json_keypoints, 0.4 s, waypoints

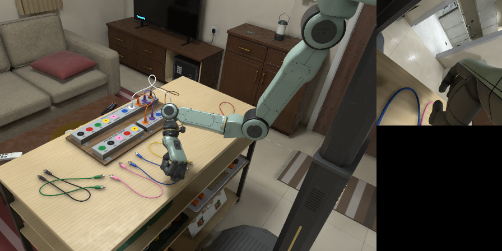R 379 309 54, 5 47 -88, -97 23 7, 10, tips 22 35 129, 24 78 131, 8 52 90, -13 49 80. Base. Camera -179 964 931, 49 -65 -58, -76 -64 9
{"arm": {"points": [373.0, 252.7, 160.0, 393.8, 305.4, 53.1, 364.2, 312.5, 55.2], "thumb": [22.4, 35.5, 129.0], "index": [23.8, 77.6, 131.0], "middle": [7.6, 52.5, 89.7], "ring": [-13.4, 48.7, 79.6]}, "base": [0.0, 0.0, 0.000]}

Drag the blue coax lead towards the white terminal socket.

{"arm": {"points": [363.9, 231.6, 103.6, 387.5, 283.6, -3.0, 358.4, 291.9, -1.1], "thumb": [22.4, 35.3, 129.0], "index": [23.8, 77.6, 130.9], "middle": [7.7, 52.5, 89.4], "ring": [-13.3, 48.5, 79.0]}}
